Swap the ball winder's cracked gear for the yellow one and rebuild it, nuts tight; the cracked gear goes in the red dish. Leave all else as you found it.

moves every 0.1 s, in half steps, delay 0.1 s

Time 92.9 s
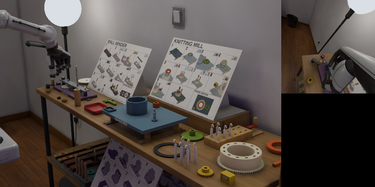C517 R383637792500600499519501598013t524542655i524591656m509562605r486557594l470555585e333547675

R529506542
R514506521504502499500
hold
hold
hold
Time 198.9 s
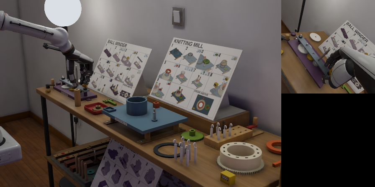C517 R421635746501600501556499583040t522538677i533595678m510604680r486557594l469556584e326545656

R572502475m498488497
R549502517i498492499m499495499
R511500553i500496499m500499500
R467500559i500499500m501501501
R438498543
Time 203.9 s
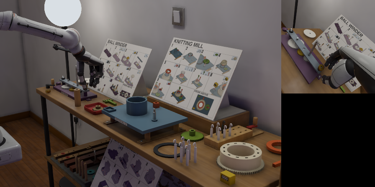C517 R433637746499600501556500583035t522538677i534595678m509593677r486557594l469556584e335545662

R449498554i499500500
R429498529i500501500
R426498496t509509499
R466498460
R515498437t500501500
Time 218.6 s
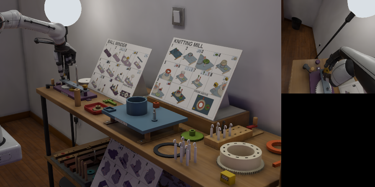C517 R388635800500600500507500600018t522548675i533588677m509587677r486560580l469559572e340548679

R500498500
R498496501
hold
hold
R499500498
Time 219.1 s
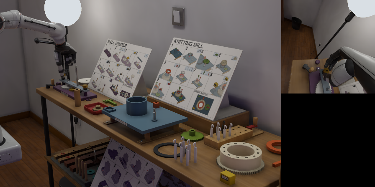C517 R388635801500600500507500600019t522548676i533588677m509587677r486560580l469559572e340548679

R499504498500504500500
R501504498500520500500
R501500498499538498500
R501500498499546498500
R501500498499548498500
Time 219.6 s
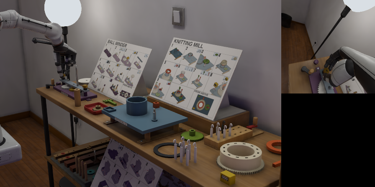C517 R388636800499600500531501595018t522547676i533588677m509586677r486560580l469559572e337548677

R501500498499546498500
R502500499501540498500t501511497i499496499m500496499
R502498499499524498500t500503499i500499500m500499500
R502498499499508498500t499500500i500501500m500501500
Rt500499500i500502500m500502500
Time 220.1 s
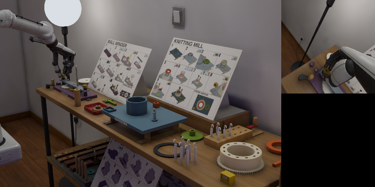C517 R388636801500600500557500582021t522545676i533588677m509586677r486560580l469559572e335547677

R501500498t500499500i500503500m500503500
Rt500499499i500503500m500503500
Rt499496499i500505500m500506500r500499502l500499502
Rt499494500r500499505l500498505
Rm500505501r500498505l500498504
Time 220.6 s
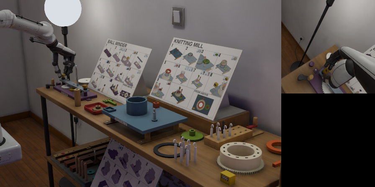C517 R388636801500600500557500582032t522540676i533594677m509593677r486559582l469558574e335547677

Rr500498509l501498507
R492498500t500500501l501500505
R462498513r500500505l501500504
R444498516r500500503l500500502
R480498483i500501501r500500503l500500502
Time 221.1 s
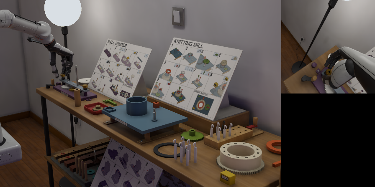C517 R381636803500600500557500582035t521538677i533594677m509595678r486558591l469557581e334547677

R533498447l500500502
R566498448l501500502
R573500471m499490498l501499501
R552502514i498492498m499497499l501499501
R515498552
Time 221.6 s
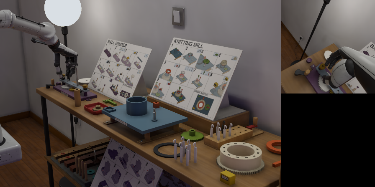C517 R394636797499600501556500583036t521538677i533596678m509594678r486557593l470556584e336547676

R470498561i500499500m500501500
R440498544
R427496515t508505499
R439496484t510511499
R486498450t503503499
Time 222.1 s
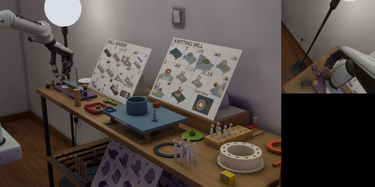C517 R381636805500600500557500582036t522538677i533595678m509595678r486557593l470556584e334548678

R534498436t500501500
R565500446t499499500
R573502471m499491497
R553502512t499499500m500497499
R517498551i499497499
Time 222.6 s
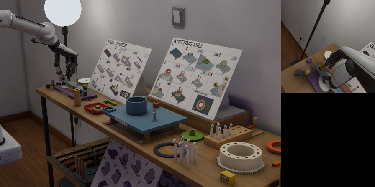C517 R394636797499600501556500583036t522538676i534595678m509595677r486557593l470556584e336547676

R470498563
R439498547
R427498515t508505500i501501500
R441498482t510512499m500501500
R487498448t503504499
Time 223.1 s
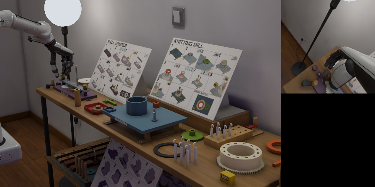C517 R381637805500600500557500582036t522538677i534595678m509595677r486557593l470556584e334548679

R533496434t500501500
R566498448t499499500m499497500
R573502473m499490498
R552504514i497492499
R514498550m500499500
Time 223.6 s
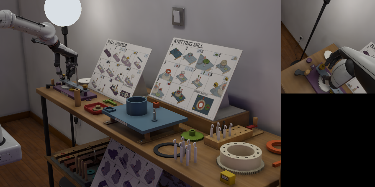C517 R394636797499600501556500583035t522538676i534595678m509594678r486557593l470556584e336547676

R470498561i500499500m500501500
R439498549
R425498515
R441496482t509512499i500501500
R487496449t502503500
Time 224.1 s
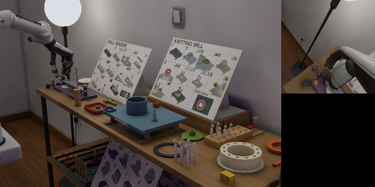C517 R381637804500600500557500582036t522538676i534595678m509595678r486557593l470556584e334548678

R534498436
R566500448t499499500
R573502471m499490498
R551504512i498492499m500497499
R515500552
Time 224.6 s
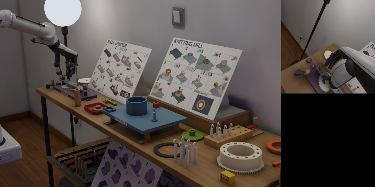C517 R394636797499600501556500583036t522538676i534595678m509594678r486557593l470556584e336547676

R470498563i500499500m500501500
R439496547i500501500
R427496515
R441498482t510512500
R487498448t502504500
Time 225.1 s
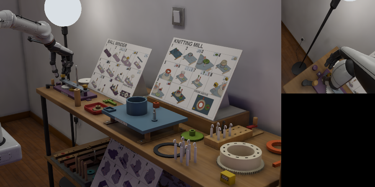C517 R381637804500600500557500582036t522538676i534595678m509595678r486557593l470556584e334548679

R534498436t500501500
R566500448t498499500
R573502471m499490498
R551502512i498492498m500497499
R515498552i499497499
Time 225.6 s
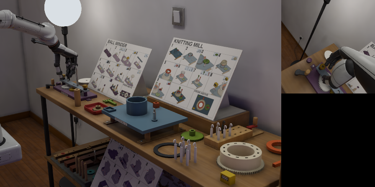C517 R394637797499600501556500583035t521538677i534595678m509594678r486557593l470556584e336547676

R470498561i500499500m500501500
R441498546i500501501
R427496515t508505500
R439498482t511511499
R487498449t503503499
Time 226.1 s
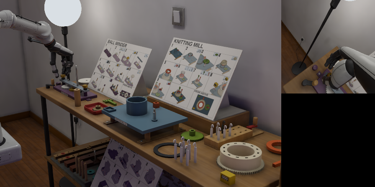C517 R381637804500600500557500582036t522538677i533595678m509595678r486557593l470556584e334548678

R534498436t500501500
R567498445t498499500
R572502462m499491498
R548502480i499492498
R517498493i500496499m500499500
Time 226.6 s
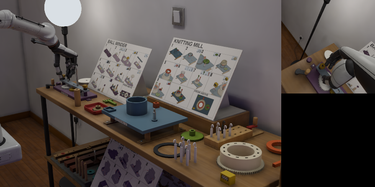C517 R393637794500600501556500583036t521538676i533596678m509595678r486557594l470556584e335546673

Ri500499499
Ri500501500m500501500
hold
hold
R503498516
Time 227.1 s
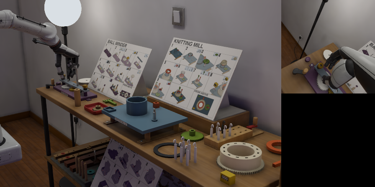C517 R394637794500600500557500582036t521538676i534595678m509595678r486557593l470556584e335546673

R503498547
R482500561
R452498556
R431496528
R427496500t511509500
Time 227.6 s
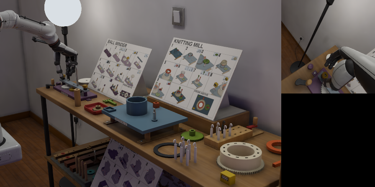C517 R385637806500600499556501583042t518533677i534595678m509595678r486557593l470556584e336548681

R462498463t505507499
R511498437t501502500
R553498439t499500500
R576502455m499491498
R566502489m500491498
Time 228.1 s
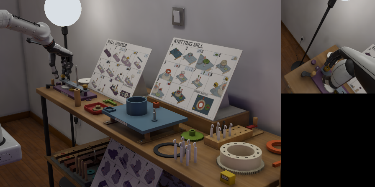C517 R390636796500600501556499583039t522538677i535601679m509596678r486557593l470556584e334546673

R535502536i498492499m500498500
R493498560i500498500
R452498558m500502500
R430496531i500501500m500501500
R427496498t510510499
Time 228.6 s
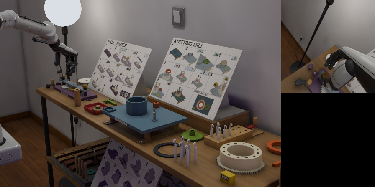C517 R385637806500600500556501583041t519533677i534594678m509595678r486557593l470556584e336548681

R462498463
R513498438t501501500
R553498439t499499500
R576502453m499492498
R564502492m500491497
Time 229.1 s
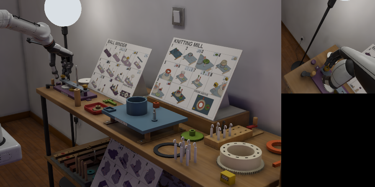C517 R390636795500600501556499583040t522538676i535601679m509596678r486557593l470556584e334546673

R533502536i499492499m500498500
R493498560i500498500m500501500
R452498558i500499500
R432496530t503502500i500501500m500501500
R427496498t511509500
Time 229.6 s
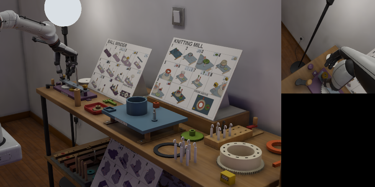C517 R385637806500600500556501583041t518533677i534594678m509595678r486557593l470556584e336548681

R462498463t506507500
R513498438t501502500
R554498441t499500500
R578502452m499492498
R551504487m499490497
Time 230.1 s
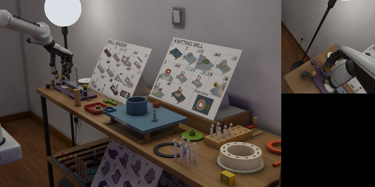C517 R389636796500600501556499583039t522538677i535602679m509596678r486557593l470556584e334546673

R496502528i498492499m500498500
R467500539498488499500i500498500
R480500518498470499500m500501501
R498498501500458500500i500501500m500501500
R503498497502454501500
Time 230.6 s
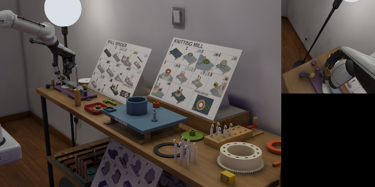C517 R387637801501600499539501592035t522538677i534594678m509595678r486557593l470556584e336547677

R501498498503454503500
R502496499503454503500
R504496499502450501500
R503498497501446502500
R501496498501460504500
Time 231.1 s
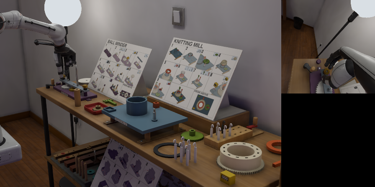C517 R387637801501600499494501600036t522538677i534595678m509595678r486557593l470556584e342549682

hold
R501498498502498501500
Rt500501500i500499500m500499500
Rt500505500i500495500m500495500
R501496498
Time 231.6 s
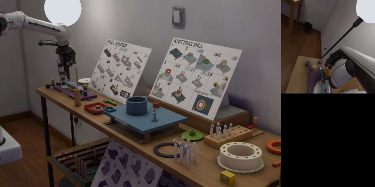C517 R387637801500600500487500599033t522539677i534594678m509594678r486557593l470556584e343550683

Rt500505500i500495500m500495500
Rt500504500i500495500m500495500
Rt499504500i500495500m500495500
Rt499499500i500495500m500495500
Ri500495500m500495500
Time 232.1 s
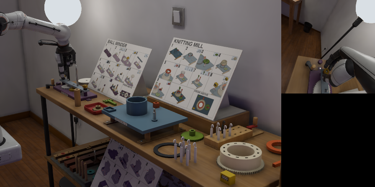C517 R387637801500600500487500599022t521543677i534586678m509586678r486557593l470556584e343550683

Rt500504499i500498499m500499499
Rt501519495i499494498m499494497r500500498l500500498
Rt503531490i498488495m499488494r500500496l500500496
Rt504536486i497484494m499484492r500500496l501501496
Rt504534487r500500496l501501496
Rt504534487m499484493r500500496l501501497
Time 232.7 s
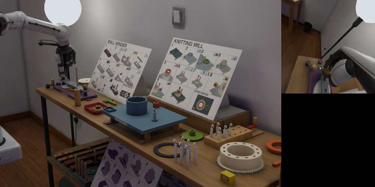C517 R388637801500600500487500599017t521546676i534584678m509585677r486557589l470557580e343550683

Ri497484494r500500496l500501497
Rr500501496l500501497
Rr500501496l500501497
hold
R499498498500518500500m500485493r499501496l500501497
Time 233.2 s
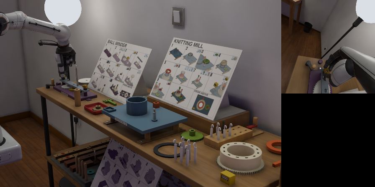C517 R388637801500600500487500599017t521546676i534584678m508584677r486558583l470558575e343550683

R499498498500540500500
R499498498500550500500
R499498498499550498500r500502498l500501499
R499498498499548498500
R499498498499546498500
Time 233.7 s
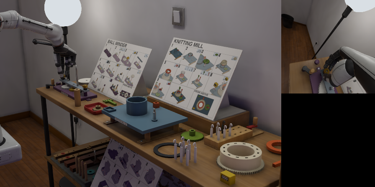C517 R387637801499600500529500596016t517547676i534583677m509586678r486560580l469560572e338548678

R499498498499546498500t509534487m499483492r499501499
R501498498499546496500
R502496499499548496500t512533487
R502496499499548498500
R504496499499530498500t513533487r500501500
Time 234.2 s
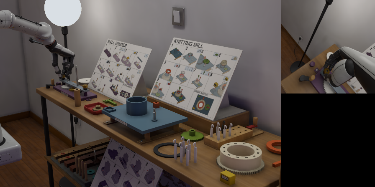C517 R387637801499600500566500575016t516547676i535583677m508586678r485561579l469560572e335547678

hold
Rt514534487
hold
R501498498500500500500
Rt515534487i496485494
R501498498
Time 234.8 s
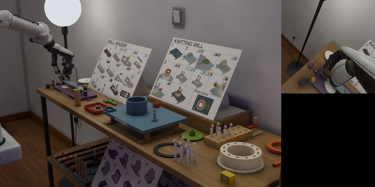C517 R387637801500600500569500573016t516547676i535583677m508586678r485561579l469560572e334547678

hold
R501498498500500500500
hold
hold
hold
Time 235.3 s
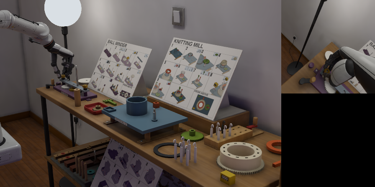C517 R387637801500600500568500573015t524547676i535582677m508586678r485561579l469560572e334547678

R499498498500500500500
Rt507533488m500482492
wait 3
Rt503519494i497492497m499490496r501500500l499500500
Rt500502500i500499500m500499500
Rt500499500i500501500m500501500
Rt501499500i500502500m501501500
